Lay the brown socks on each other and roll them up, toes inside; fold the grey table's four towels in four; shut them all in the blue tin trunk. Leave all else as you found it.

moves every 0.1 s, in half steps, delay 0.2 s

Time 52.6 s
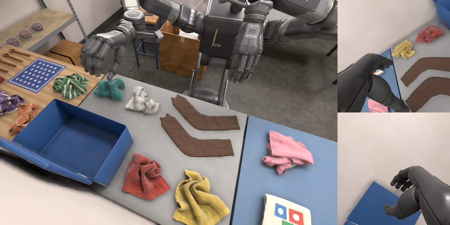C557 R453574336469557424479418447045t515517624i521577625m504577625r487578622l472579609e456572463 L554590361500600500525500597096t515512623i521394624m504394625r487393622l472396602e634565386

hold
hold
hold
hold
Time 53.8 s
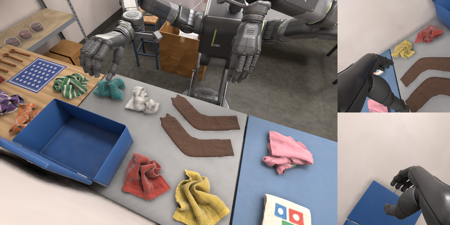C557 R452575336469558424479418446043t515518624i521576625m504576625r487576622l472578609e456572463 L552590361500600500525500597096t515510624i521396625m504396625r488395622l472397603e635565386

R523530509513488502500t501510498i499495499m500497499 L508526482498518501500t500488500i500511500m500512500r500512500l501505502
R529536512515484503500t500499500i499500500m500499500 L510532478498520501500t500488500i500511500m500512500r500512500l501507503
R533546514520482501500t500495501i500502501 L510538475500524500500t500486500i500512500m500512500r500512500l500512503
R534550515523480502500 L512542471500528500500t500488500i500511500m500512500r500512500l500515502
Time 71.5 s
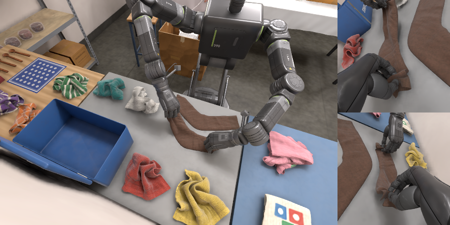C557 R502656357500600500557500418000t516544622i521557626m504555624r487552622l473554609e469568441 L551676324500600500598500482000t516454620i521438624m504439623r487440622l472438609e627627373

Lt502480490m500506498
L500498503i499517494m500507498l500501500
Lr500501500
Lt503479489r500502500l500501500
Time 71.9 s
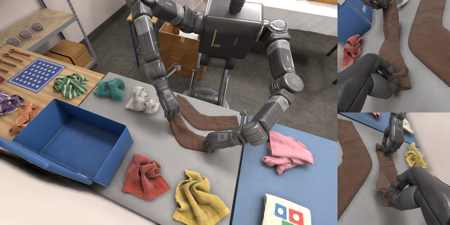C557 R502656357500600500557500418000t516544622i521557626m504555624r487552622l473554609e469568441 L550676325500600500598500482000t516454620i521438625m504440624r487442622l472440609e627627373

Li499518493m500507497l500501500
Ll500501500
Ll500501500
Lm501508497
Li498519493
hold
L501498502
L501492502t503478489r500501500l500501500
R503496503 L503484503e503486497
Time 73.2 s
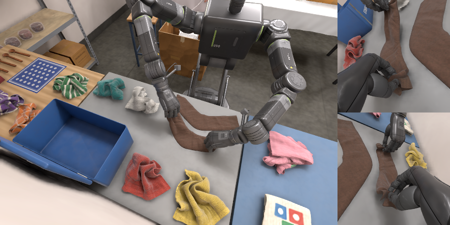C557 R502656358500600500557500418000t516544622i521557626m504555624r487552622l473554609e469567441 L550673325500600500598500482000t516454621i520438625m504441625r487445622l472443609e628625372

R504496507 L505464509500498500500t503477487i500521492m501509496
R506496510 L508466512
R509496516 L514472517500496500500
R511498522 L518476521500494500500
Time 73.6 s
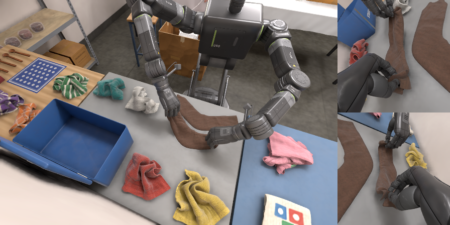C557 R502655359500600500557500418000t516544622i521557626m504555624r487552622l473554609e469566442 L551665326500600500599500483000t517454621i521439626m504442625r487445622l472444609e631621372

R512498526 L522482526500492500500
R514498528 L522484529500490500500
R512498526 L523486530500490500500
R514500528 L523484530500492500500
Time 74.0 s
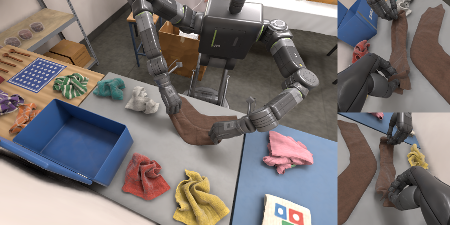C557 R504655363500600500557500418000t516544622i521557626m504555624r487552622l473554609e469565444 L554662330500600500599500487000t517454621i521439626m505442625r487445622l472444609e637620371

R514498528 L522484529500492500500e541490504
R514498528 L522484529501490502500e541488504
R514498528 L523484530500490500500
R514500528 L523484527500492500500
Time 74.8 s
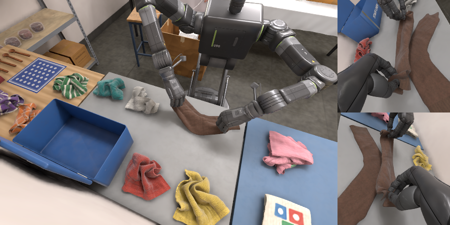C557 R509656374500600500557500418000t516544622i521557626m504555624r487552622l473554609e471559449 L563656342500600500600500500000t517454621i521439626m505442625r487445622l472444609e655617374

L504496505500498500500
hold
hold
hold
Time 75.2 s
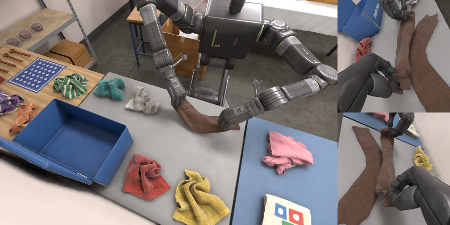C557 R510656375500600500557500418000t516544622i521557626m504555624r487552622l473554609e472558450 L563656343500600500600500501000t517454621i521439626m505442625r487445622l472444609e657617374

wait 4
Re493506501
hold
Re489510502
R501500504 L501500504
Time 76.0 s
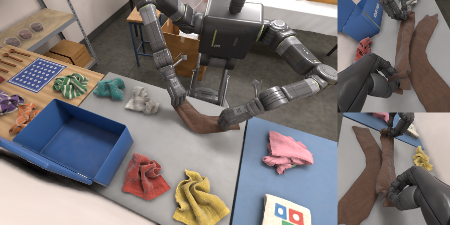C557 R510656375500600500557500418000t516544622i521557626m504555624r487552622l473554609e471559450 L563656343500600500600500501000t517454621i521439626m505442625r487445622l472444609e657617374

R502500509 L504500507
R505502515 L506502513
R507504518 L510504518
R508506522 L510506521
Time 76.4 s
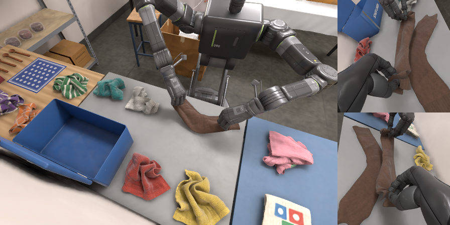C557 R510656376500600500557500418000t516544622i521557626m504555624r487552622l473554609e470560451 L564656344500600500600500501000t517454621i521439626m505442625r487445622l472444609e658617375

R508506525 L510508523
R510508523 L510508523
R508510522 L511510522
R507512520 L511512519
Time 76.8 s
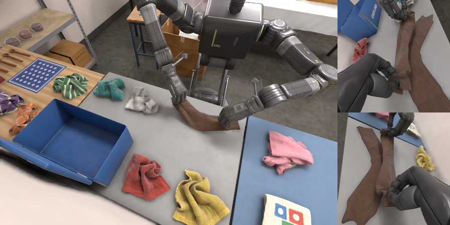C557 R511658380500600500557500418000t516544622i521557626m504555624r487552622l473554609e470558452 L565658347500600500600500501000t517454621i521439626m505442625r487445622l472444609e660618375

R506514519 L510516518
R506518516 L507518515
R506520513 L509520513
R506522513 L509520511
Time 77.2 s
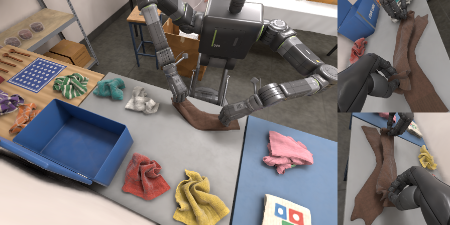C557 R512661384500600500557500418000t516544622i521557626m504555624r487552622l473554609e472558451 L567661351500600500600500501000t517454621i521439626m505442625r487445622l472444609e664620377

R506522513 L510520512
R503520513 L508520512
R503516510 L506518510
R502510509 L505512509
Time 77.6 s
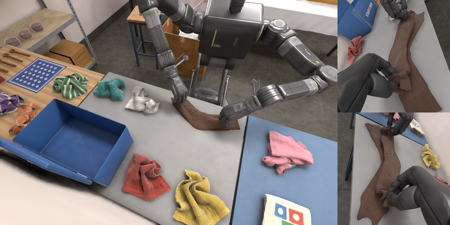C557 R513666386500600500557500418000t516544622i521557626m504555624r487552622l473554609e472559448 L569666354500600500600500501000t517454621i521439626m505442625r487446622l472444609e666622378

R501506507502498499500 L505506506
R501502504
L501500502
hold
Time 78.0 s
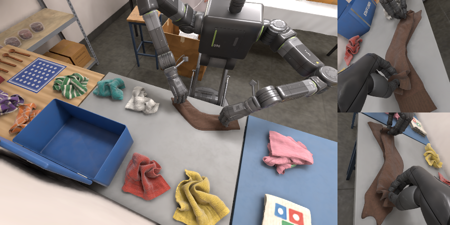C557 R513668387501600500557500418000t516544622i521557626m504555624r487552622l473554609e472559448 L570668354500600500600500502000t517454621i521439626m505442625r487446622l472444609e667623379

hold
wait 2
R501500502 L501500502
R504504502498502501500 L501502502
R503508503e501506492 L504506502
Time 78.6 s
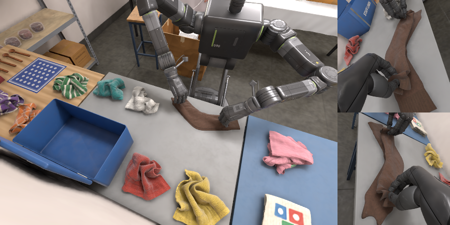C557 R513668387501600501558500418000t516544622i521557626m504555624r487552622l473554609e471560447 L570668354500600500600500501000t517454621i521439626m505442625r487446622l472444609e667624379

R503510503e493512492 L504510502
R500514503 L505514503
R500516503 L504514502
R503516503 L507516502
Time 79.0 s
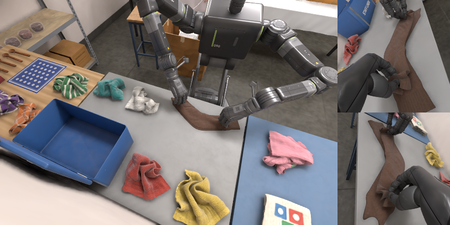C557 R514670387500600500557500418000t516544622i521557626m504555624r487552622l473554609e472561446 L570670355500600500600500501000t517454621i521439626m505442625r487446622l472444609e667624379

R501514502 L506516500
R501512502 L506512500
R500508503 L504508502
hold
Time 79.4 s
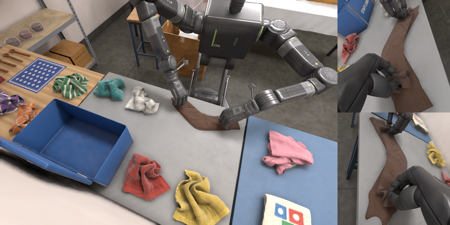C557 R514674387500600500557500418000t516544622i521557626m504555624r487552622l473554609e470564444 L571674354500600500600500501000t517454621i521439626m505442625r487446622l472444609e668626380

hold
hold
R500500503 L504500502
R498500504t501511496i499489496r500501500l499501500 L506500500t502481490i499518493m500507497l500499500
R498500507t500499500i500497498m500503500r500507500l499507501 L507500502t500497498i499509497m500501499r500495500l500495500
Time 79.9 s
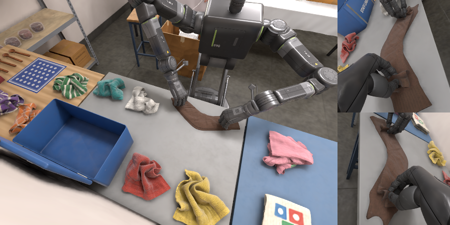C557 R514675388500600500557500418000t516544622i521558626m504555624r487552622l473554609e470564444 L572675355500600500600500501000t517454621i521439626m505442625r487446622l472444609e668627380

R497498508t499492502i500500499m500504501r500507500l500506500 L507498502t498510503i500502499m499499500r500494500l500494500
R497498508t499484502i500507500m500510501r500510500l500511500 L507498502t498518504i500495500m500492501r501492499l500491500
R497498505t500489502i500504501m500503501r500504500l500504500 L507498502t498514503i500498500m500496501r500496500l500496500
R497498505t500490501i500507501m500506501r500507500l500507500 L507498502t500513501i500493500m500493500r500493500l500493500
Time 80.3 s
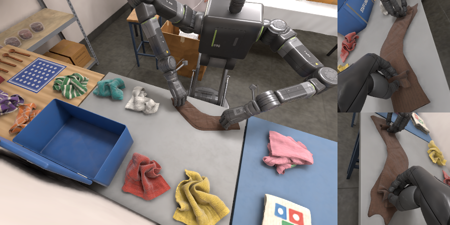C557 R513675389500600500557500418008t515537624i521559625m504560625r487559622l473561609e469565445 L573675355500600500600500501010t515463624i521439625m504439625r488439622l472437609e669627381

R498498507t500497500i500502500m500502500r500503500l500503500 L507498502t500502500i500499500m500499500r500497500l500498500
R498498507t500494500i500507500m500507500r500508500l500508500 L507498502t500505500i500494500m500495500r500493500l501494500
R497498508t500499500i500501500m500501500r500502500l500501500 L507498502t500501500i500498500m500498500r500497500l501497500
R497498508t500495500i500506500m500506500r500506500l500505500 L507498502t500507500i500493500m500493500r500493500l500493500
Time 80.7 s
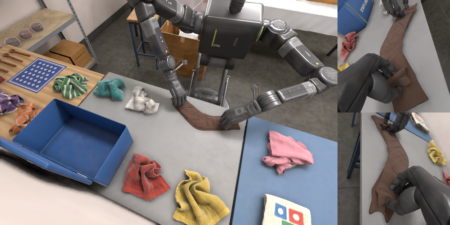C557 R513675390500600500557500418021t515528624i521565626m504565626r487565622l473567609e468565445 L574675355500600500600500501024t515473625i521434625m504434625r488434622l472432609e670627381

R498498507t500498500i500501500m500502500r500501500l500501500 L508498501t500502500i500499500m500499500r500499500l500498500
R497498505t500493500i500507500m500507500r500506500l500507500 L508498501t500506500i500494500m500494500r500494500l500494500
R497498505t500492500i500507500m500507500r500507500l500508500 L507498502t500502500i500499500m500498500r500498500l500498500
L507498502t500507500i500493500m500493500r500493500l500494500
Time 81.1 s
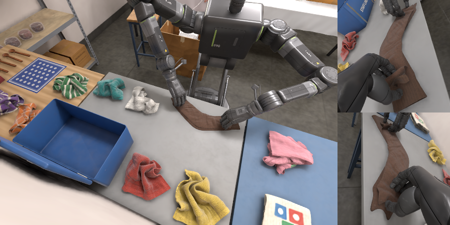C557 R512675391500600500557500418032t515523624i521570626m504571626r487571622l473573610e467565447 L576675355500600500600500502035t515478625i521428625m504428625r488428622l473425609e672627382

L507498502t500502500i500499500m500499500r500499500l500499500
L506498500t500506500i500494500m500494500r500494500l500494500
L506498500t500506500i500494500m500495500r500494500l500494500
Li500495500m500495500r500495500
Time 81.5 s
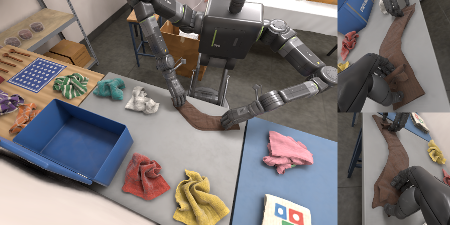C557 R511675391500600500557500418044t515517624i521576626m504576626r487577622l473580610e467565447 L577675355500600500600500501044t515483625i521424625m504424626r488423622l472421609e673627382

hold
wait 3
R500496503 L504496502
R500496506 L507496502
R497496508 L510496502
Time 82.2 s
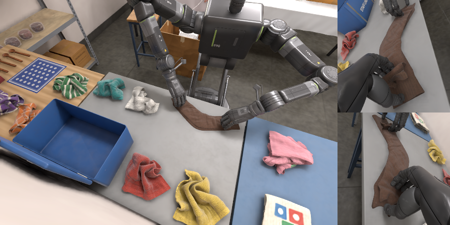C557 R511675391500600500557500418045t515517624i521576626m504577626r487577622l473580610e467565447 L577675355500600500600500501055t514488625i521419625m504418626r487418622l472415609e673627383

R495498510 L513496502
R495498510 L517498501
R495498510 L518498503
R495498510 L518498503
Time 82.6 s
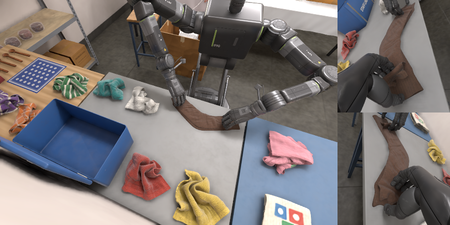C557 R511675392500600500557500418045t515517624i521576626m504577626r487577622l473580610e467565448 L579675355500600500600500502055t514488625i521418625m504418626r487418622l472415609e674626383

R494498511 L517498501
R494498511 L517498501
R494498511 L517498501
R496498511 L517498501
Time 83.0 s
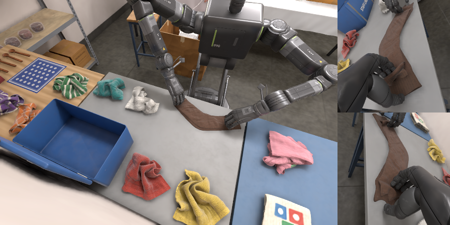C557 R510675394500600500557500418045t515517624i521576626m504577626r487577622l473580610e465565450 L583674355500600500600500501055t514488625i521418625m504418626r487418622l472415609e677626385

R496498511 L517498501
R495498510 L518498503
R494496511 L518498503
R494496511 L517496501
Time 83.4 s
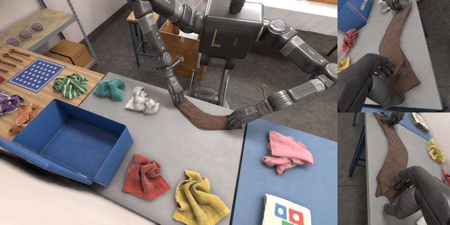C557 R508675396500600500557500418045t515517624i521577626m504577626r487577622l473580610e464565453 L586674355500600500600500501055t514488625i521418625m504418626r487418622l472415609e680626387

R495494510 L517494501
R497486508 L514484501
R497474508 L511476501
R497466508 L508466501e506480500
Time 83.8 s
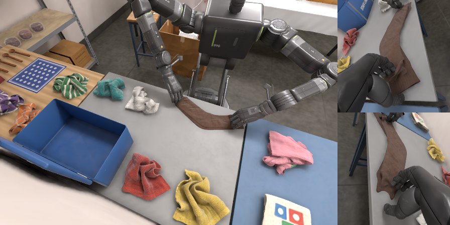C557 R507674398500600500557500418045t515517624i521577626m504577626r487577622l473580610e464564455 L589674355500600500600500501055t514488625i521418625m504418626r487418622l472415609e682626388

R497464505 L507464502
R497464505 L507462502
R497464505 L507464502
R498470504 L507470502
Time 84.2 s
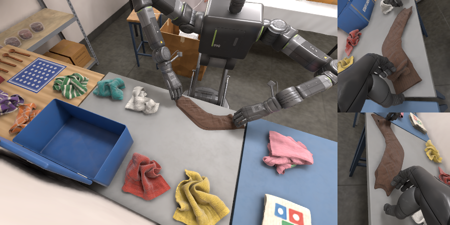C557 R506668399500600500557500418045t515517624i521577626m504577626r487577622l473580610e465560460 L591668355500600500600500501055t514488625i521418625m504418626r487418622l472415609e684623389

R500478506 L504478502
R500488503 L503486500
R500494503 L501494502
hold
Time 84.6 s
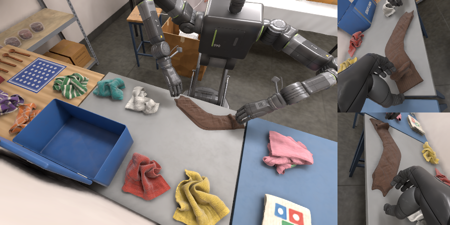C557 R506663400500600500557500418045t515517624i521577626m504577626r487577622l473580610e468556464 L592663355500600500600500502055t514488625i521418625m504418626r487418622l472415609e684621389

hold
hold
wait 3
Re494506502
hold
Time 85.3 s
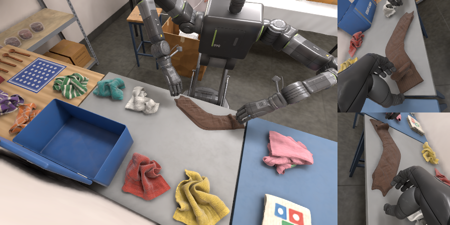C557 R506662400500600500557500418045t515517624i521577626m504577626r487577622l473580610e468556464 L593662355500600500600500501055t514488625i521418625m504418626r487418622l472415609e684621389

hold
Re493508504
hold
Re490510506
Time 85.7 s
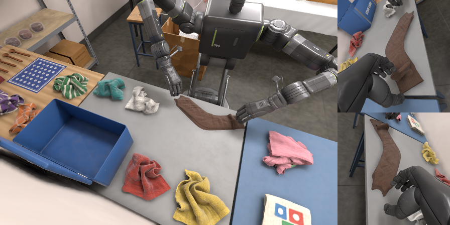C557 R506662400500600500557500418045t515517624i521577626m504577626r487577622l473580610e467556465 L593662355500600500600500501055t514488625i521418625m504418626r487418622l472415609e684621389

hold
Re488512508
Re488512508
hold
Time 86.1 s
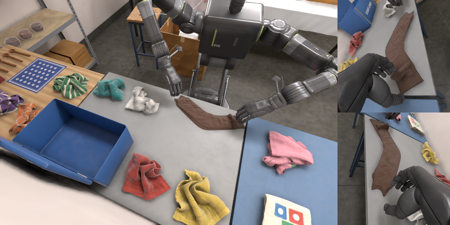C557 R506662400500600500557500418045t515517624i521577626m504577626r487577622l473580610e465558466 L593662355500600500600500501055t514488625i521418625m504418626r487418622l472415609e684621389

hold
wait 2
R500496500
R499492498496502498500
R496486493492502497500
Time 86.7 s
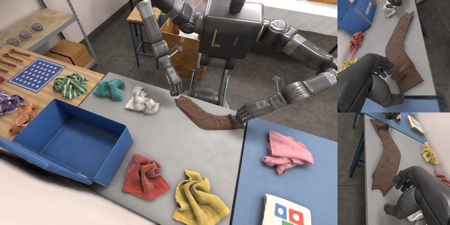C557 R506662400500600500557500418045t515517624i521577626m504577626r487577622l473580610e464560467 L593662355500600500600500501055t514488625i521418625m504418626r487418622l472415609e684621389

R494482490488504495500
R490474485483506493500
R487468482479508491500
R483462477475510490500
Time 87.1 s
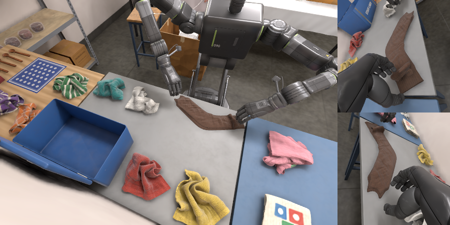C557 R505660397503600494555493417045t515517624i521577626m504577626r487577622l473580610e462561470 L593662355500600500600500501055t514488625i521418625m504418626r487418622l472415609e684621389

R476458476471512491500
R469454474469516492500e482524547
R464454473468520493500e482530550
R454452471466524495500e478542554
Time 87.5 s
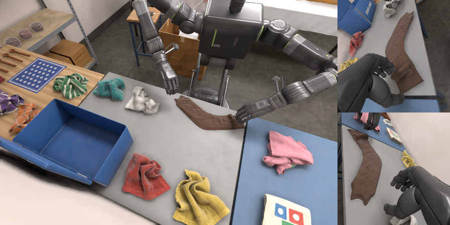C557 R501652392509597475548474416045t515517624i521577626m504577626r487577622l473580610e459565479 L592662355500600500600500501055t514488625i521418625m504418626r487418622l472415609e684621389

R447456475468526496500e475552553
R446462480472526498500e476556549
R446474486479528500500e477562544
R447484490484530500500e477568541
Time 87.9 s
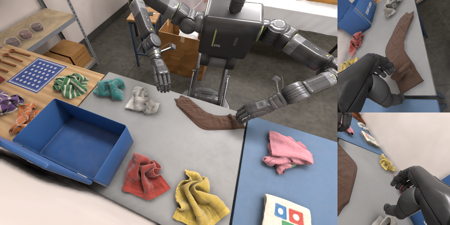C557 R490642385506587452530452417045t515517624i521577626m504577626r487577622l473580610e453575492 L592662355500600500600500501055t514488625i521418625m504418626r487418622l472415609e684621389

R452496496490528501500e479572531
R463510503498524501500e481576524
R475524505506518500500e483576514
R494534508513510500500e485576505
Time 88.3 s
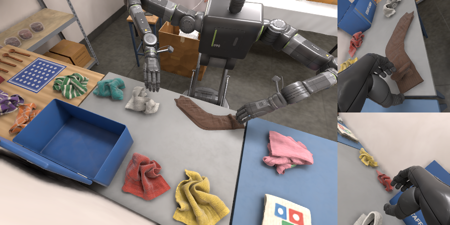C557 R480641383496583445514446417045t515517624i521577626m504577626r487577622l473580610e449590498 L592662355500600500600500501055t514488625i521418625m504418626r487418622l472415609e684621389

R511538509518502500500e486574496
R530542511521494500500e487574490
R544542512523484499500e490568479
R557540514524476498500
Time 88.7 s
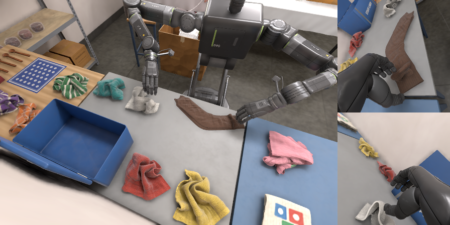C557 R481649385495589455511456411045t515517624i521577626m504577626r487577622l473580610e446605498 L592662355500600500600500501055t514488625i521418625m504418626r487418622l472415609e684621389

R566530515523470499500
R574528518521466500500e496554464
R575518520518464500500
R571512521513462500500
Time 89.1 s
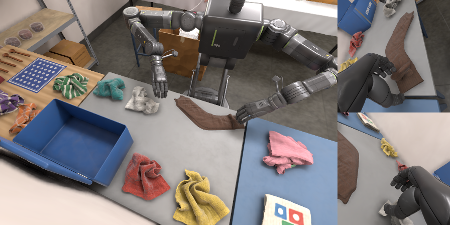C557 R494657388503595470528470409045t515517624i521577626m504577626r487577622l473580610e445618492 L592662355500600500600500501055t514488625i521418625m504418626r487418622l472415609e684621389

R566508522511464498500
R559504520509466498500e499522472
R551500519507470499500
R540498516504476499500
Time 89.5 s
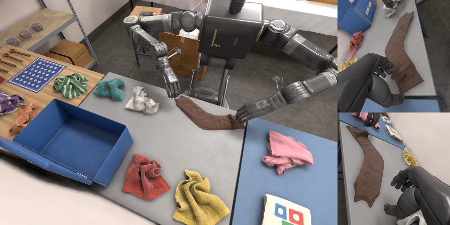C557 R506659392509597479548477415045t515517624i521577626m504577626r487577622l473580610e445623487 L592662355500600500600500501055t514488625i521418625m504418626r487418622l472415609e684621389

R529498512502482499500
R516498510502490499500
R508498506
R503498503500498500500
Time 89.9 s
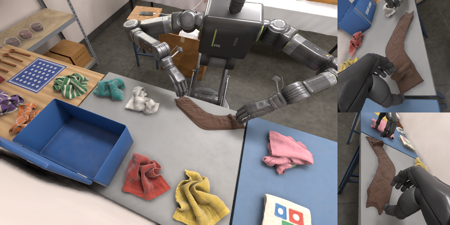C557 R513659395513598483561479423045t515517624i521577626m504577626r487577622l473580610e445626483 L592662355500600500600500501055t514488625i521418625m504418626r487418622l472415609e684621389

hold
R500498500500500500500
hold
R501500502t500501500i500499500m500499500r500499500l500499500
R501504502
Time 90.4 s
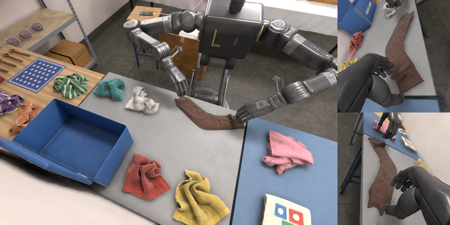C557 R514659396513598484561479424045t515517624i521577626m504577626r487577622l473580610e445626482 L592662355500600500600500501055t514488625i521418625m504418626r487418622l472415609e684621389

R503510500501500502500
R503520500503500503500
R504526499503500503500
R504530499503500503500
